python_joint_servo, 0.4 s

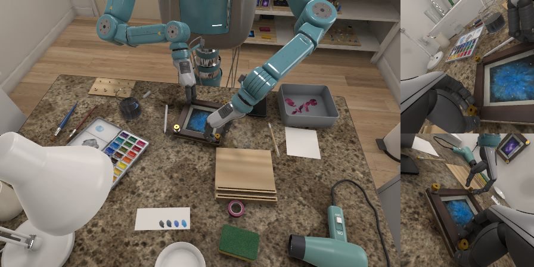R joints 48 23 -70 117 14 -86 57, 432 -24 46, 0 -1 -100, 95 32 0, 24, tips 14 27 124, 24 65 125, 6 67 125. L joints 78 26 -84 66 91 -46 -29, 602 97 49, -1 1 -100, -48 88 1, 22, tips 15 -29 124, 24 -66 125, 6 -65 125. Torso joints 268. Base. Camera 1071 98 672, -60 -8 -80, -12 99 0
right.servo_j([0.837, 0.406, -1.216, 2.042, 0.250, -1.497, 0.993])
right.gripper.move(0.024)
right.move_thumb(0.014, 0.027, 0.124)
right.move_index(0.024, 0.065, 0.125)
right.move_middle(0.006, 0.067, 0.125)
left.servo_j([1.358, 0.460, -1.465, 1.156, 1.584, -0.803, -0.509])
left.gripper.move(0.022)
left.move_thumb(0.015, -0.029, 0.124)
left.move_index(0.024, -0.066, 0.125)
left.move_middle(0.006, -0.065, 0.125)
torso.move(0.268)
base.move(0.000, 0.000, 0.000)

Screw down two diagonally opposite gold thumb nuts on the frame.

right.servo_j([0.939, 0.531, -1.251, 2.010, 0.558, -1.179, 0.610])
right.move_thumb(0.014, 0.027, 0.125)
right.move_index(0.024, 0.066, 0.125)
right.move_middle(0.007, 0.067, 0.126)
left.servo_j([1.298, 0.513, -1.431, 1.383, 1.034, -0.801, 0.309])
left.gripper.move(0.024)
left.move_thumb(0.015, -0.028, 0.124)
left.move_index(0.024, -0.067, 0.125)
left.move_middle(0.006, -0.066, 0.125)
